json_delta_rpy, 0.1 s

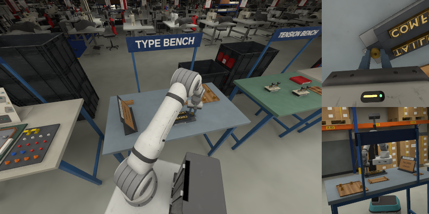R -176 -581 51, 0 0 -100, 100 5 0, 25. Base. Head -77 46. Camera -58 71 747, 16 -68 -72, -97 -23 0

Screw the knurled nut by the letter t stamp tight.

{"arm": {"grip": 0.37}}
